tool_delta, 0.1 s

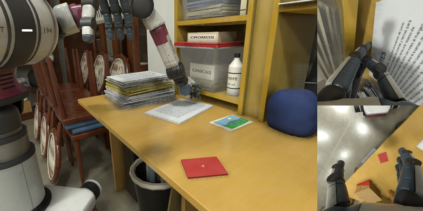R -100 -6 437, 0 100 0, 19 0 98, 126, tips 0 -75 145, 23 74 147, 0 74 147, -23 74 147. L 182 331 1108, 46 72 52, -48 69 -54, 0, tips 0 -22 138, 23 -9 155, 0 -30 157, -23 -9 155. Camera 362, -1 32 95, 100 2 0

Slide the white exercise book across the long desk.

R500500500 L500506515500500500500t500491492i500500500m500515498r500500500
